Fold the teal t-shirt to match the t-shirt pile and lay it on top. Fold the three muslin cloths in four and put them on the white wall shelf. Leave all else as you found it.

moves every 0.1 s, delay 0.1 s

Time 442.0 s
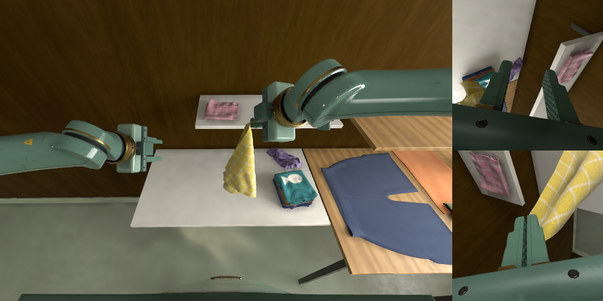C548 R518573341469573561500564423002e605529295 L452598339525574562501435576037e372544273 E500548

B483518500
B487514500
B492509500
hold
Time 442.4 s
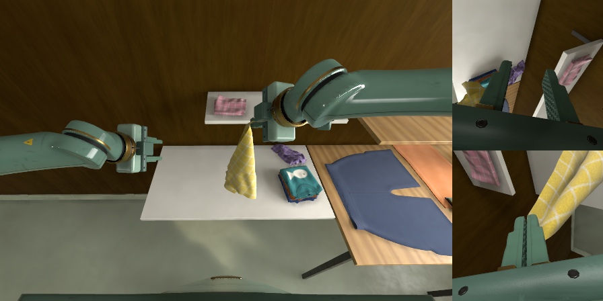C548 R518573341469573561500564423002e606529296 L452598339525574562501435576037e374544274 E500548

hold
hold
hold
hold
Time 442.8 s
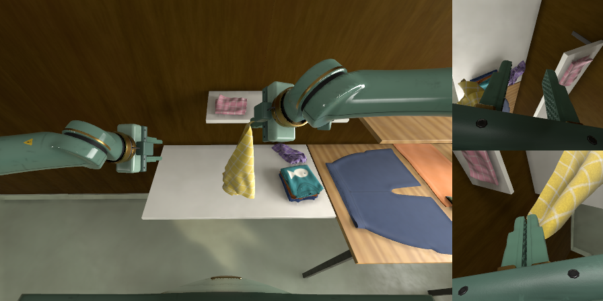C548 R518573341469573561499564423002e606529296 L451598339525574562501436577037e373544274 E500548

hold
hold
hold
hold
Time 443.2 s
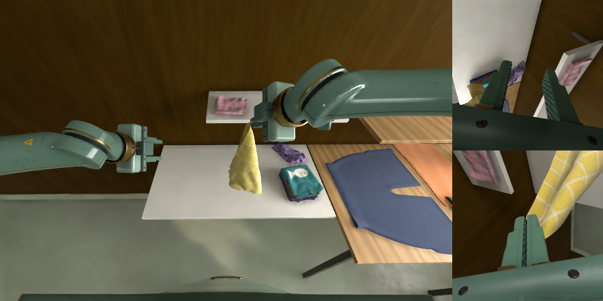C548 R518573341469573561500564423002e606529296 L452598339525574562501436576037e374544274 E500548

hold
R499498504 L499499502
R498496510499499501500 L499499506499501499500
R498493517 L499498511499502498500
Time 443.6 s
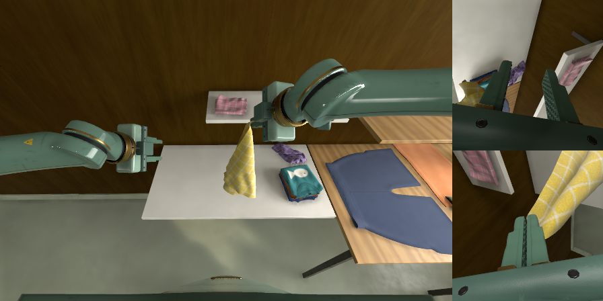C548 R518572343469573561500564423002e606529296 L451598340525574562501436577037e374544275 E500548

R497492521499499502500 L499498514498502497500
R496491523499499502500 L499498514498502497500
R496491523498498502500 L499498514498502497500
R497490523498498502500 L498498514499502497500
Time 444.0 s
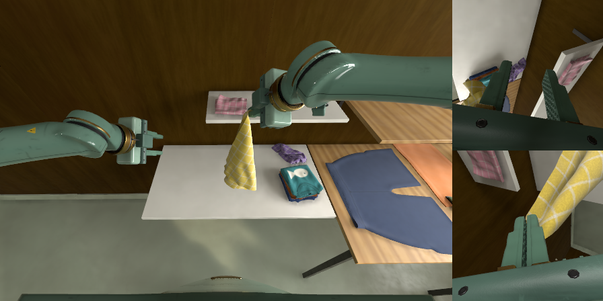C548 R516569351466574559500562422002e604529298 L451597346530575559501438578037e374543275 E500548

R497491523499499503500 L498498514499502496500
R496491523499499503500 L499498514498502497500
R496491523499499502500 L499497514498502497500
R497491523499498502500 L499498515499502497500
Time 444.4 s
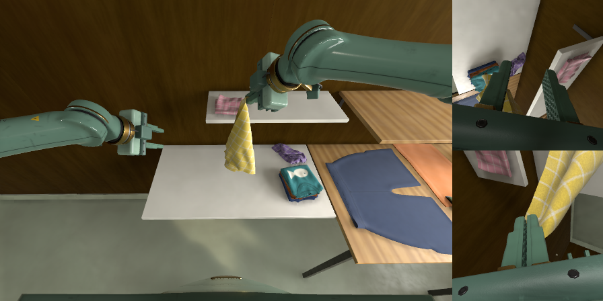C548 R515565361463574556499560420002e600529300 L451596352535575556500440580037e375543277 E500548

R497492523499498502500 L498498514499502497500
R497491523498499502500 L498498514498502497500
R496491522498499502500 L499498514498502497500
R497492518 L499498512499502497500
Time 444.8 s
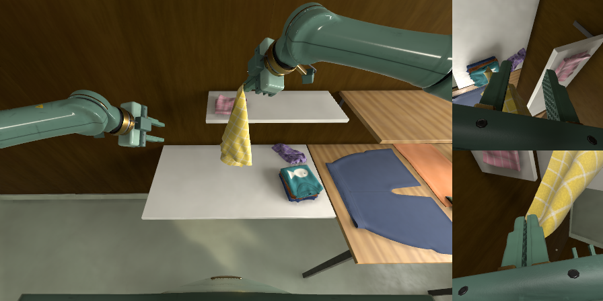C548 R513562371459574553500558418002e595529303 L450596358540575553500442581037e377542279 E500548

R498495513500499501500 L499498508
R499497506 L500498503500501499500
L500499500
L500499499500500500500
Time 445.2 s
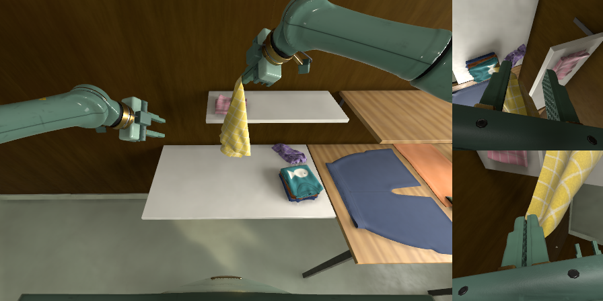C548 R512561376458574552500557418002e593529304 L450595361543574552500442582037e378542280 E500548

R501499500
hold
L500500500
hold
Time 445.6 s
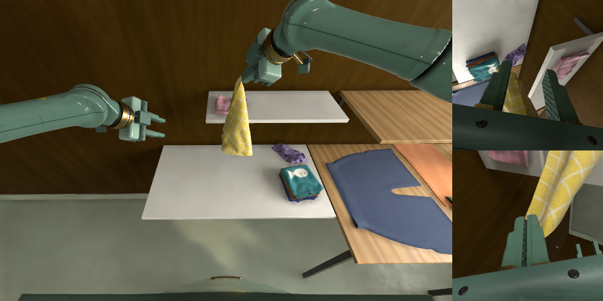C548 R512560376458574552500557418002e593529304 L450595361543574552500443582037e378542280 E500548

R500499499
hold
R499499499
hold
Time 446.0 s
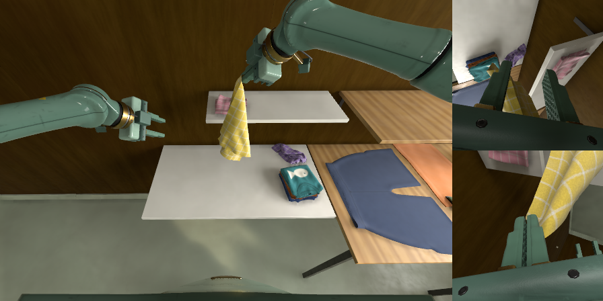C548 R512560376458574552500558418002e593529304 L450595361543574552500442582037e378542280 E500548

R500499499
hold
hold
R500503499 L500502499
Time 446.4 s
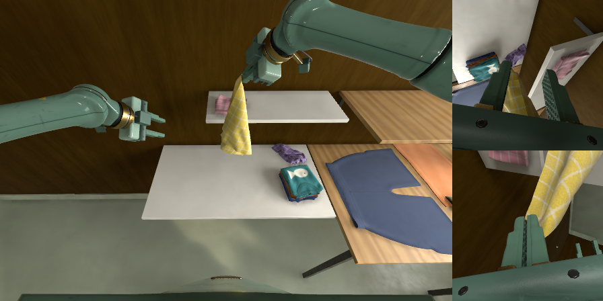C548 R512560376458574552500558418002e593529304 L450595361543574552500443582037e378542280 E500548

R500508499e500512501 L500508499e500512500
R500514500e499522502 L500514500e500522500
R500519500e499528502 L500520500e499529499
R500523500e500530502 L500522500500500500500e500531500
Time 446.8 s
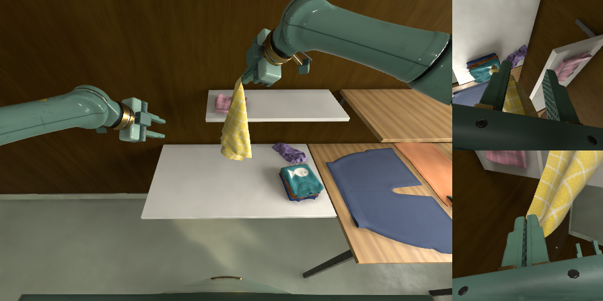C548 R512560376458574552500558418002e593531304 L450596361542574552500443582037e378544280 E500548

R500528499e500533502 L500528499e500534499
R500526499e500531502 L500527499e500531500
R500524500e500528502 L500525500e500529500
R500523500e500527502 L500523500e500527500
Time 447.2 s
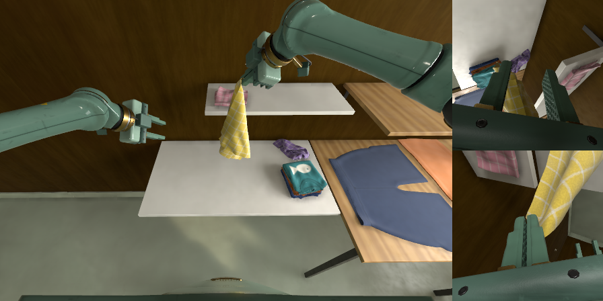C548 R512562375458574552500558418002e593536304 L450597360542574552500443582037e378549279 E500548

R500520500e500523502 L500519499e500524500
R500517499e500520502 L500516500e499521500
R501519499e500522502 L500520499e499523501
R500522499e500526502 L501522499e499526501
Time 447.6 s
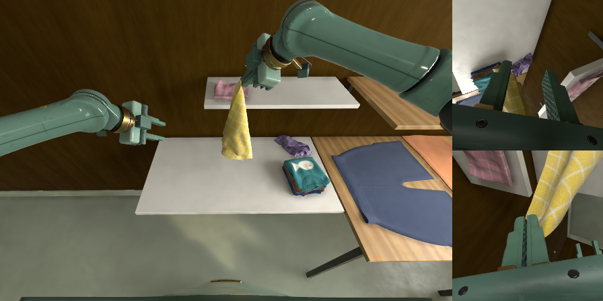C548 R512562374458574552500557418002e593537304 L450597359542574552500443582037e377551278 E500548

R500522500499500500500e500526503 L501522499e499527501
R500523500e500527503 L500523500e499528501
R500524500e501528503 L499524500e499529501
R500524499e501528503 L500524500e499529501
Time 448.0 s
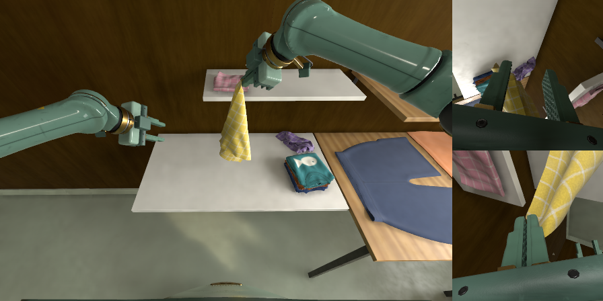C548 R512562373458575551500557418002e593539303 L450597358542574552500443582037e377552277 E500548

R500522499e501526503 L500523499e499528501
R500523499e502527503 L501523499e499528501
R500522500e501527503 L500523499e499528501
R500521499e501526503 L500521500e499528501
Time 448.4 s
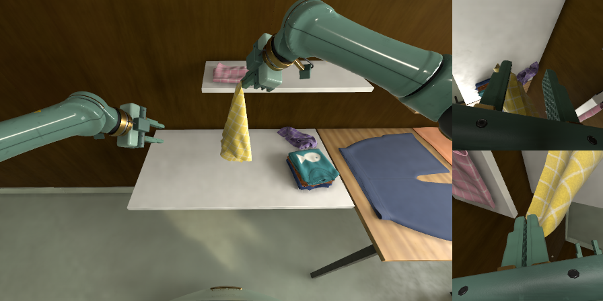C548 R512562370458575552500557418002e594540303 L450597356542574552500443582037e376554275 E500548

R500517499e501523504 L500516500e499525501
R500511499e501518503 L501511499e499521501
R500505499e500510502 L500505499e500513501
hold
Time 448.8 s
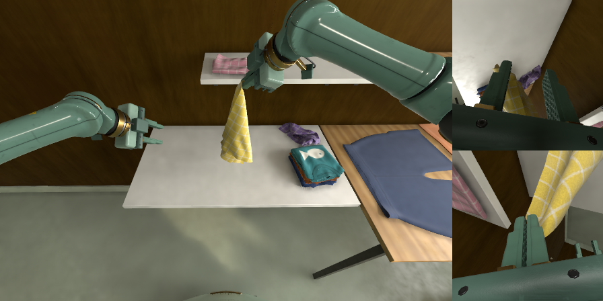C548 R512560368458575552500557418002e594539302 L450595354542574552500443582037e376555273 E500548

L500500499
R500500499
hold
hold
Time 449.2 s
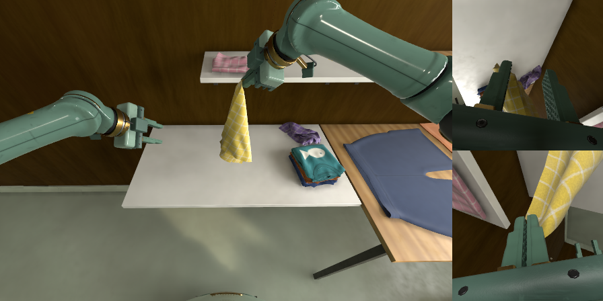C548 R512560368458575552500557418002e594539302 L450595354542574552500442582037e376554273 E500548

hold
hold
hold
hold
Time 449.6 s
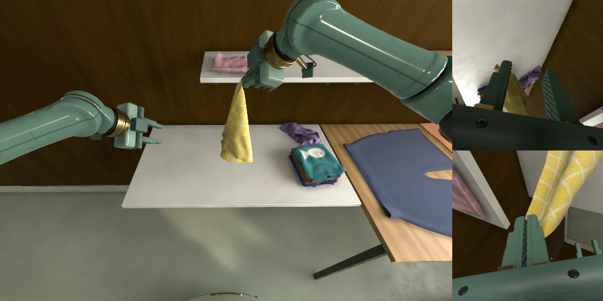C548 R512560368458575552500557418002e594539302 L450595354542574552500443582037e376554273 E500548

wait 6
R500500498499498499500 L501502499499500499500
R500500497497495499500 L502504499498501498500
R500500496495492497500 L503506498497502497500
R501501495493490496500 L503508498497502496500
R501502494492489496500 L504509498497502496500
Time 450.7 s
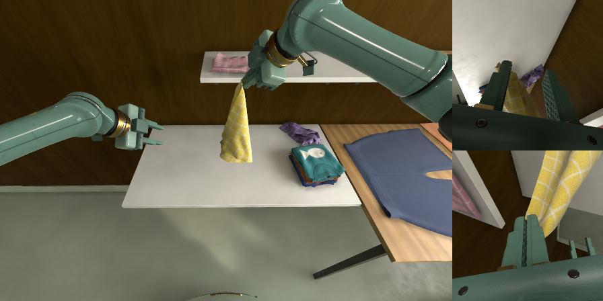C548 R512560367456578544509553415002e593538303 L451597353546574549500445584037e376555273 E500548

R501502494492489496500 L504509498497502496500
R500502494493488496500 L505508497496502495500
R500501494493488496500 L504509497496502495500
R500501495492489495500 L503509497497503496500
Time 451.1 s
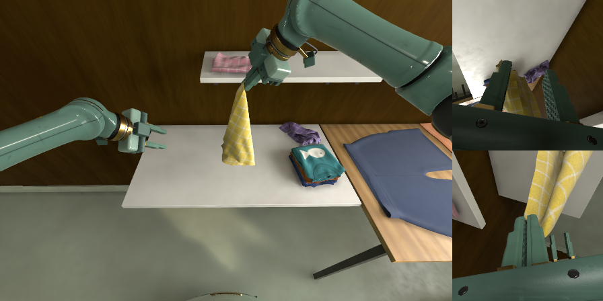C548 R513561365455585528526542413002e589536304 L452601352552574544499450586037e377557273 E500548

R501501495492489495500 L504508498497503496500
R501502494492489496500 L504508498496502496500
R501502494492489496500 L504508498496502495500
R501501495492488495500 L505508497496502495500
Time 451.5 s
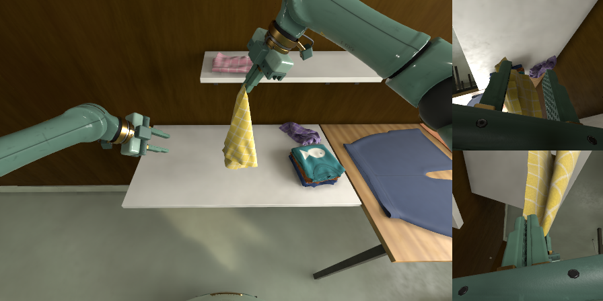C548 R513562363457590511542530414002e583534306 L454604352557573538499454589037e378559274 E500548

R500501495493488495500 L504508497497502496500
R500502495493489495500 L504508497497502496500
R501501495493489496500 L504508498496502496503
R501501495492489496500 L505507498496502496500
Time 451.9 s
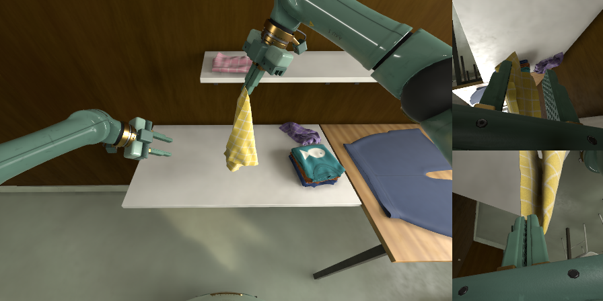C548 R513563361463593494558518420002e574531308 L456608351563570533499459591037e379562274 E500548

R501502495492489495500 L505507497496503495500
R500502495493488495500 L504507497497503495500
R500501494493488496500 L504507497497502496500
R501501494495488496500 L505507497496501496500
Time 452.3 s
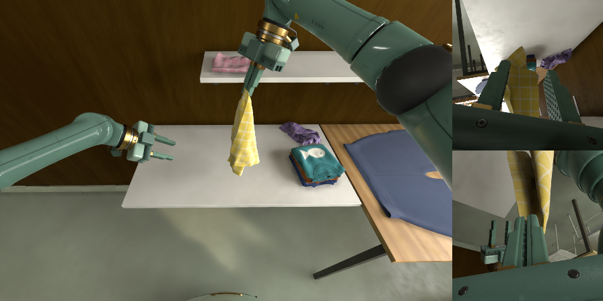C548 R513563359470593478571506430002e562529309 L457611350569568527500463593040e381565275 E500548

R501501495498488497500 L505507497496501496500
R501501495500487498500 L504507498496501496500
R501501495502486499500 L505506497496501496500
R500501495503486499500 L505506497496501495500
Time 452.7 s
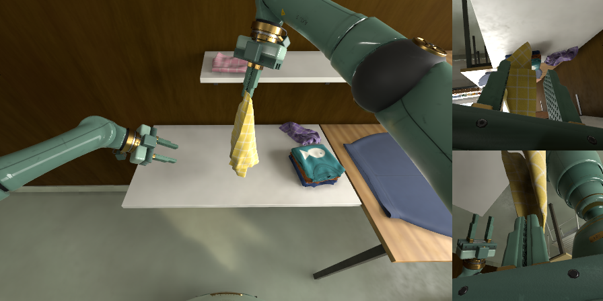C548 R513564357478593471583502444002e556528309 L459614349573565521500469595040e383567276 E500548

R501501495504486499500 L505506497496501495500
R501501495503486499500 L504506498496501496500
R501501495503486500500 L505507497495501496500
R500502495503486500500 L505506497495501496500
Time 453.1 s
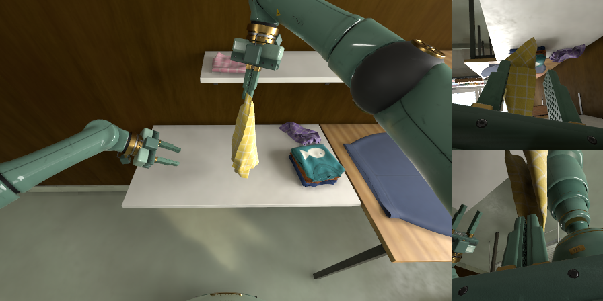C548 R514565355485595472592503462002e557529309 L461617348577561516499475597040e385570277 E500548

R501502496503486500500 L505506497496501496500
R501501496503486499500 L505505497496500496500
R501501495503486499500 L505506497496500496500
R500501495503486500500 L505506497496501496500
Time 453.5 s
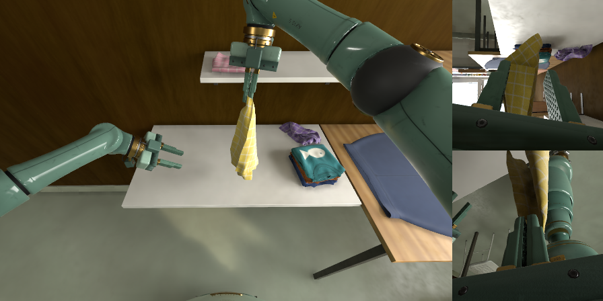C548 R514565354491596474598504481002e558530309 L463619347581557512499482598040e387573277 E500548

R501501496503486500500 L505505498496501495500
R501501496503486500500e505499500 L505505498496501495500
R501501495503486499500e505498500 L505506497496501496500
R500501495503486500500e506497500 L506505496496501496500
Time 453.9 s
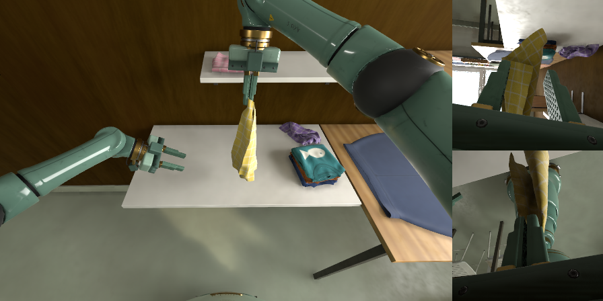C548 R514566352496597477600504499002e559531309 L465622347584553508499487599040e390575278 E500548

R501501496503486500500e507498499 L505505497496500496500
R501501496503486500500e506498500 L505505497495500496500
R500500496503486500500 L505504498495501496500
R500501496503486499500 L505505497496501496500
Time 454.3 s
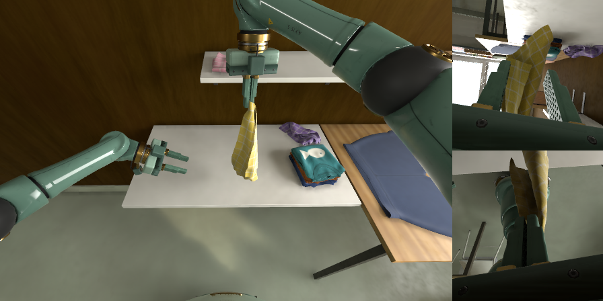C548 R514567351501598482597503522002e562530309 L467624345588548503499494600040e393578279 E500548

R501501496503486499500 L506504497496501496500
R501501497502489500500e504500500 L504504497497500496500
R501500497502492500500 L503502498498500497500e506507499
R500500498501496500500 L502501499e505506499
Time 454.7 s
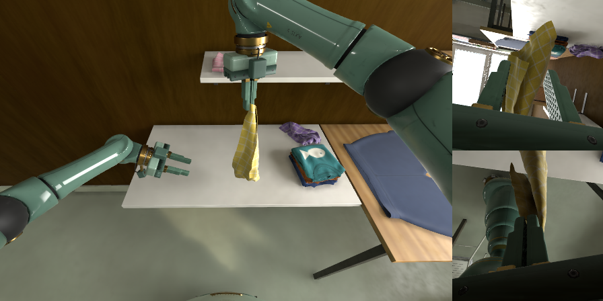C548 R515568350505599486592501539002e564530309 L469626345590543500500499600040e396581280 E500548

L501501500499500500500
hold
L500499499
hold
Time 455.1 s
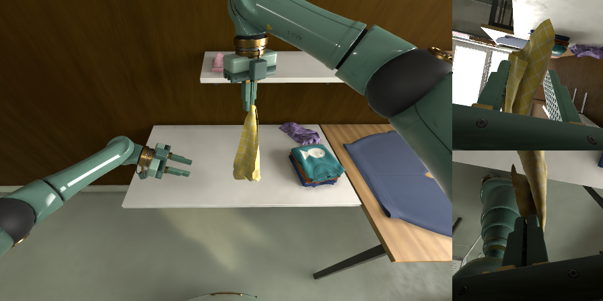C548 R515568349505599487591501541002e564531309 L470627345591542499500500600040e397582279 E500548

hold
hold
R500499500500499500500
hold
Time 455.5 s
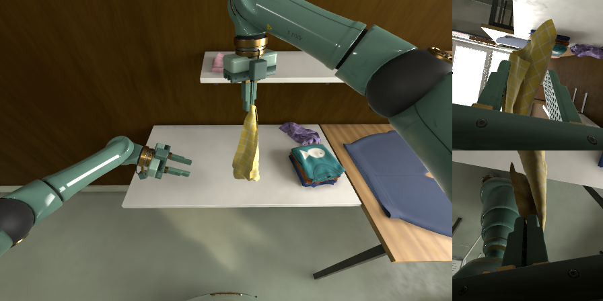C548 R515568349505599487591501541002e564531309 L470626344591542499500500600040e397582279 E500548

hold
L499499499
hold
hold
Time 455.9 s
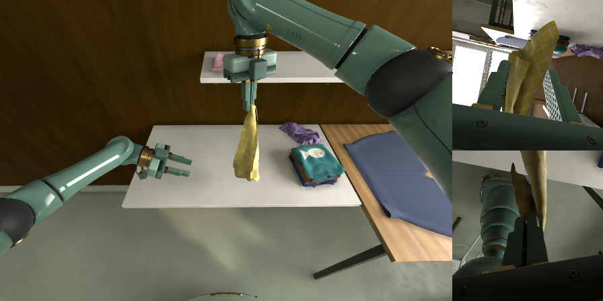C548 R514568349505599487591501542002e564531309 L469626344591542500500500600040e396582279 E500548

hold
hold
hold
hold
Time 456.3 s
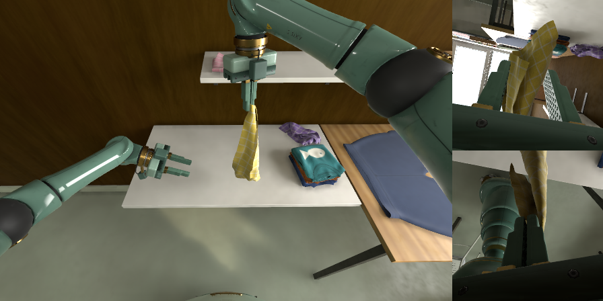C548 R514568349505599487591501542002e564531309 L469626344591542499500500600040e397582279 E500548

hold
hold
hold
hold
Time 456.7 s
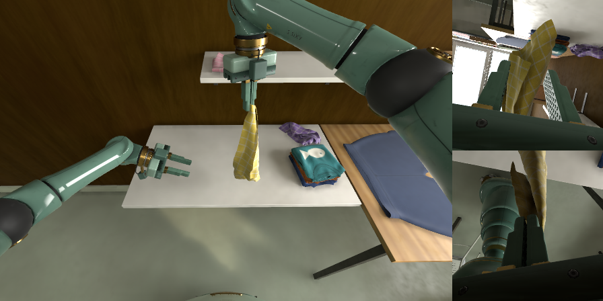C548 R514568349505599487591501542002e564531309 L469626344591542499500500600040e397582279 E500548

hold
hold
hold
hold
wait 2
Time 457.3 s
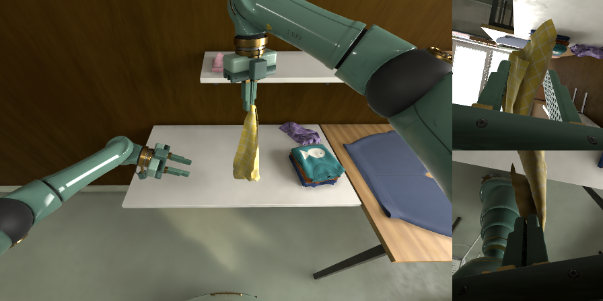C548 R514568349505599487591501542002e564531309 L469626344591542499500500600040e397582279 E500548

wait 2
L505501496500498499500
L510503491500496498497
L515505486501494496500
L519506483501492495497
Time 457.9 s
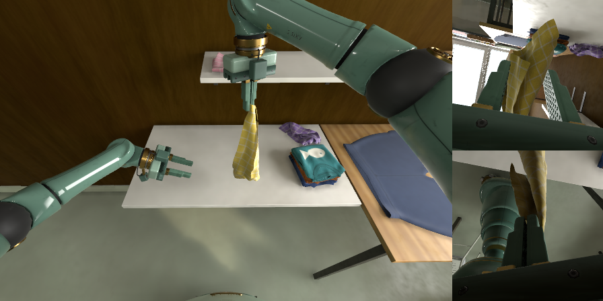C548 R514568349505599487591501542002e564531309 L472627342591541503497500600037e395584275 E500548

L522507482501491495500
L523507484501491495500
L523506487501491495500
L524505489501491495497
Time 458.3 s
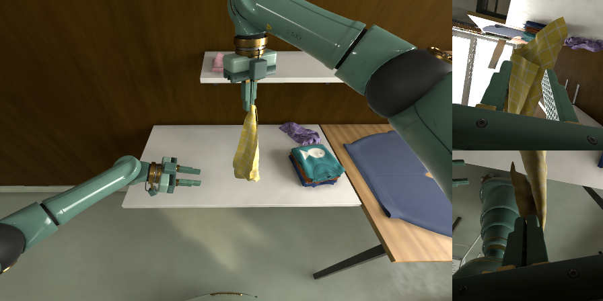C548 R514568349505599487591501542002e564531309 L481630336593534515484500599036e395590267 E500548

L525504492501490495500
L526504493502490495500e509515488
L526504494502490495500e512515489
L527504495502490495500e515517489
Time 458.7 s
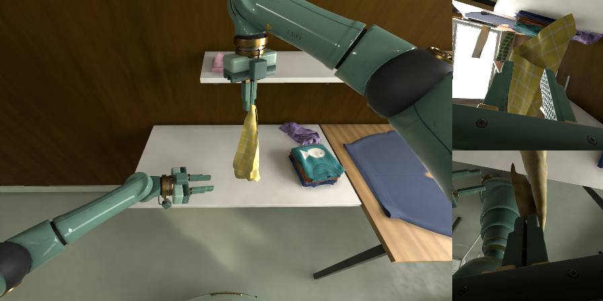C548 R514567349505599487591501542002e564530309 L491632333592527528471499596033e398596262 E500548

L528504496502490495500e519518488
L528504497502490495497
L523502498502491496500
L517501498501493497500
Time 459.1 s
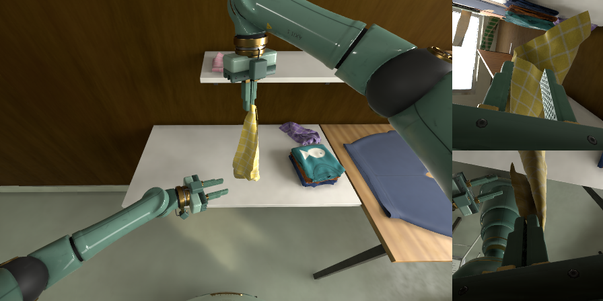C548 R514567349505599487591501542002e564530309 L503634331589519542457500590030e407604257 E500548

L509500499
hold
hold
hold
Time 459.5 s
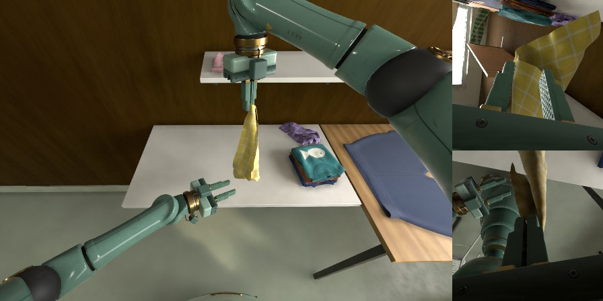C548 R514567349505599487591501542002e564530309 L506634331587517546453500588030e409605256 E500548

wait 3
R500500499501498500500 L496498500500501500500
R500500498501496500500 L491497500500502501500
R499499498502493501500 L486496500500504501500
R498499498502490501500 L483496500500505500500
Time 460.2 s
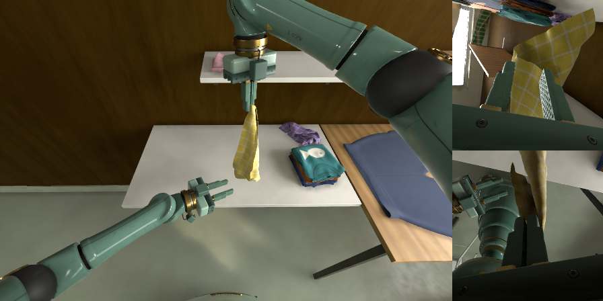C548 R514567349505599489588501547002e565531309 L503633331588518543456500590030e406604257 E500548

R498500498502489501500e504501499 L481496501500506500500
R499500497502489501500 L483496501499506501497
R499499497502490501500 L487496501499506501500
R499500498502490501500 L491497501500505501500
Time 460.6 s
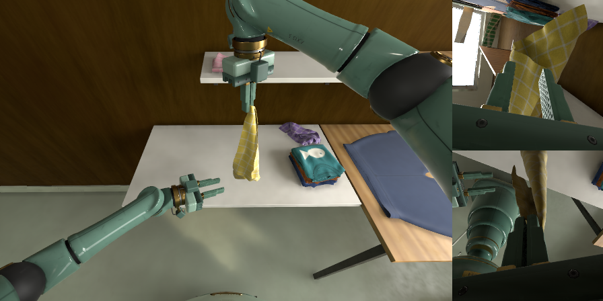C548 R514568348505600493580500560002e566532309 L496632332591519536464500593027e402601258 E500548

R498499498501489501500 L494497502500504500500
R498499498501489502500e505500499 L496497501500504500500
R498500498501489502500 L497497501500504500500
R499500498501490502500e504499500 L498497501500503500500
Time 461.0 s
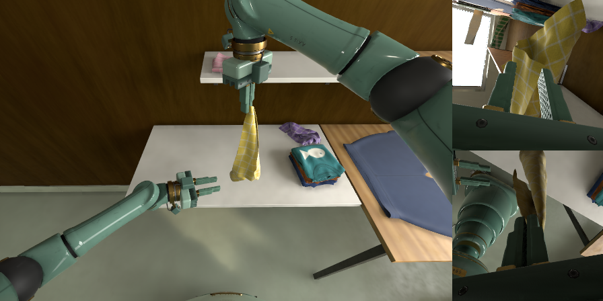C548 R513568348504600495570500572002e567533309 L494630332593519530469500595027e401600260 E500548

R499499498501490503500 L498497502500503500500
R498499498502490503500 L498497501500503500500
R498500498502489502500 L498497501500503501500
R498500498501489502500 L498497501500503501500
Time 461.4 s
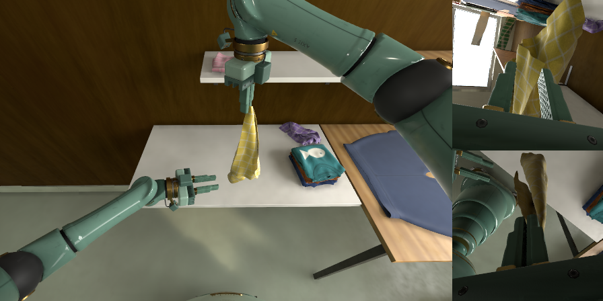C548 R512568347501600498558501581002e569534309 L493629333594520526473500596027e401599261 E500548

R498499498501490502500 L498497502500503500500
R498499498501490502500 L499497502500503500500
R498500498501489502500 L499497502500503500500
R498500498501489503500 L499498502500503500500
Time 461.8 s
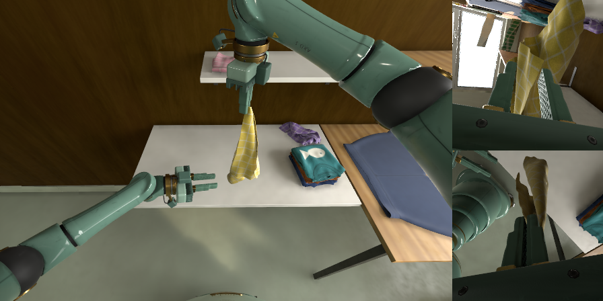C548 R511567346498600499545501589002e569537309 L492628334595520522477500597027e401597264 E500548

R498500498501490503500e506500499 L499498502500503500500
R499499499501490502500 L499498502500503500500
R499499499502489502500 L499498502500503500500
R498500498501489502500 L499498502500503501500
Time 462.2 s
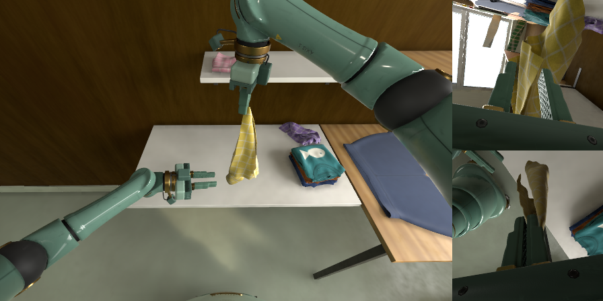C548 R511567346495600501531501595002e571538309 L492628335596520518482500598027e402597266 E500548

R498500498501490502500 L500498502500503501500
R497499498501490502500 L500499502500503500500
R498499499501491502500 L500499502500502500500
R499500499501494502500 L500499502500502500500e500496506
